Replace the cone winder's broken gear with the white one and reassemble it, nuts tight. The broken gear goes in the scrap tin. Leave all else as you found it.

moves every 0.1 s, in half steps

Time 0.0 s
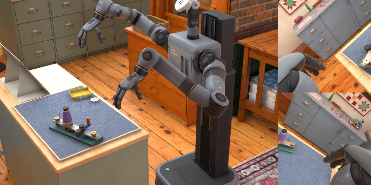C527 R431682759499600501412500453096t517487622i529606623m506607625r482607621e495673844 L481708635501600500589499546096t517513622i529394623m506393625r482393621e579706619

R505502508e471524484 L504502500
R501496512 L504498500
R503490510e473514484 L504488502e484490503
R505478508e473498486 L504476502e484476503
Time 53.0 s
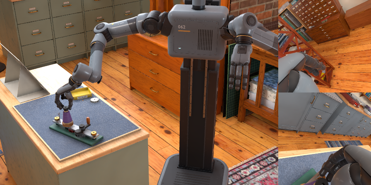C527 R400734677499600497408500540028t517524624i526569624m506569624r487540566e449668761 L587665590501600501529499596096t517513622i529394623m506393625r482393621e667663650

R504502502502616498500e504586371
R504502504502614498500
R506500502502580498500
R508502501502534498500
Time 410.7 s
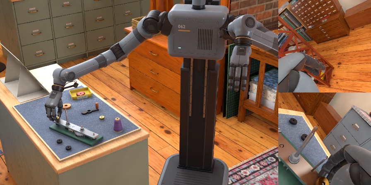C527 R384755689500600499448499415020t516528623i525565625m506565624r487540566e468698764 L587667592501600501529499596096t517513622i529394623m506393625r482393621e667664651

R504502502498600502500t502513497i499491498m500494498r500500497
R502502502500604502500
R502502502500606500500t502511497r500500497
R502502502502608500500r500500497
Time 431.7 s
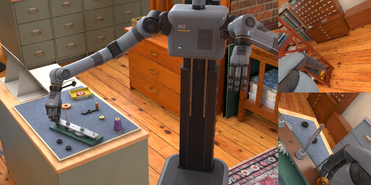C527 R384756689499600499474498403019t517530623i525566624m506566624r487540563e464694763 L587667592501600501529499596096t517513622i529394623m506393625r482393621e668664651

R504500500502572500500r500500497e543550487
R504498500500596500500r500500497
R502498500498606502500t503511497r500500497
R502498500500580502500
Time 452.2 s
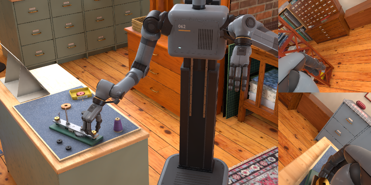C527 R435757651500600499421499439018t517528623i525563624m506563625r486542556e499719748 L587667592501600501529499596096t517513622i529394623m506393625r482393621e668664651

R502504502502612502500e503506409
R502504504500604502500e475494414
R500502504500564502500t502516496i499492498m500491496r500501500
R502502504502522500500e481492461
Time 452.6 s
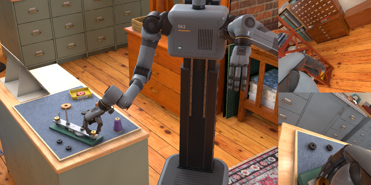C527 R435757651499600498400499505018t516528623i525563624m506563625r486542556e499720736 L587667592501600501529499596096t517513622i529394623m506393625r482393621e668664651

R502502504
hold
Rt501512497i500494498m500493497
Rt500504499i500498499m500498499
Rt500499500i500501500m500501500
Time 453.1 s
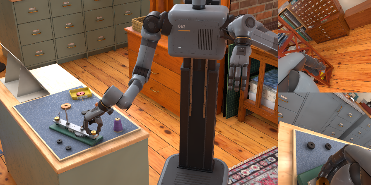C527 R435757651499600499400499506019t517528623i525564624m506564625r486543556e498719736 L587667592501600501529499596096t517513622i529394623m506393625r482393621e668664651

Rt500499500i500501500m500501500
Rt500498500i500502500m500502500
Rt500498500i500502500m500502500
Rt500497500i500503500m500503500
Rt500498500m500502500
R502500502500494500500t500499500i500502500m500503500r500499503
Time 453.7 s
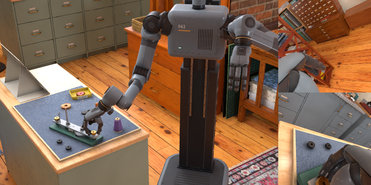C527 R435757651499600499400500505027t517524623i525568625m506568625r486543556e498720736 L587667592501600501529499596096t517513622i529394623m506393625r482393621e668664651

R502498502500458500500t500501500r500498506
R500498504500418500500t500501500m500501500r500497506
R500500506500400500500r500498506
R500500506498398500500r500499505e431466562
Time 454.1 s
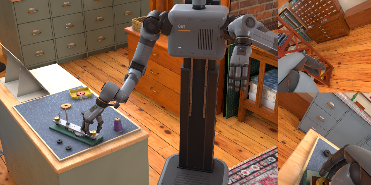C527 R435757651499600500414499448027t517525623i525569625m506569625r487540564e492717749 L587667592501600501529499596096t517513622i529394623m506393625r482393621e668664651

R500500504498398500500
R502500504500398500500
R502500504500398498500
R500500504500398498500
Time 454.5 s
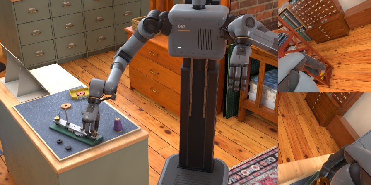C527 R436756651499600501475500403027t517525623i525569625m506569625r487540566e474704762 L587667592501600501529499596096t517513622i529394623m506393625r482393621e668664651

R496498504498398498500e405420467
R496498504498400498500
R498496502500400498500e447464416
R500496502500398498500
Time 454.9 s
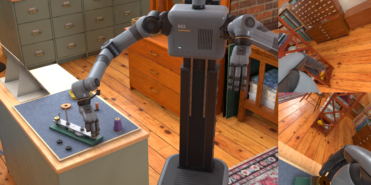C527 R435756651498600500549501413027t517525623i526569625m506569625r487540566e458690756 L587667592501600501529499596096t517513622i529394623m506393625r482393621e668664651

R502496502500396496500
R500496502500398498500
R502496502500398498500
R502496504502404498500
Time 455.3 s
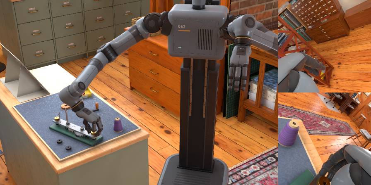C527 R435756651499600498596500471027t517525623i526569625m506569625r487540566e454688735 L587667592501600501529499596096t517513622i529394623m506393625r482393621e668664651

R502496502502440500500
R504496504500478500500
R504498506500496500500
R502498506
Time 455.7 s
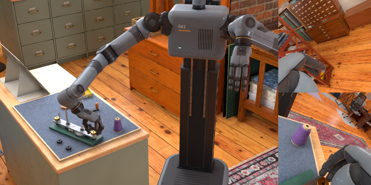C527 R435755651500600499599500488027t517525623i526569625m506569625r487540566e455686727 L587667592501600501529499596096t517513622i529394623m506393625r482393621e668664651

hold
hold
Rt500504500i500495500m500495500
hold
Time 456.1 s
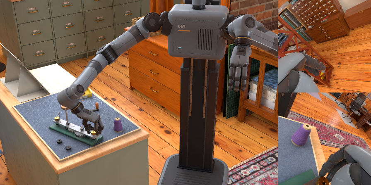C527 R435756651500600499599500488024t517527623i525567625m506567625r487540566e455686727 L587667592501600501529499596096t517513622i529394623m506393625r482393621e668664651

Rt500501500i500499500m500499500
Rt501504499i500499499m500499499r500500499
Rt501509498i500496499m500496498r500500497
Rt501512497i500494499m500494498
R502502504500526500500r500500497
